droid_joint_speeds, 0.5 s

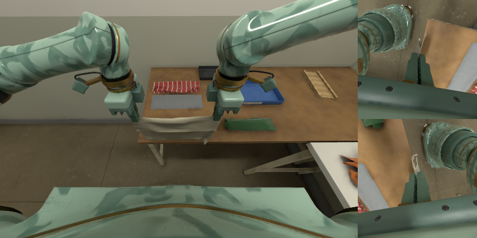R joints 131 30 -120 124 138 -80 12, 351 -121 226, -11 -2 -99, -99 0 11, 3. L joints 90 39 -76 127 143 -127 43, 347 140 225, -12 1 -99, 99 0 -12, 2. Torso joints 324. Base. Head 0 58. Camera 140 0 545, 53 0 -85, 0 -100 0

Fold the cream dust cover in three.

[-0.19, -0.01, -0.08, 0.12, -0.28, 0.18, 0.10, 0.97, -0.28, 0.02, -0.01, 0.11, -0.23, 0.04, 0.02, 1.00, 0.000, 0.000, 0.000, 0.000, 0.00, 0.00]
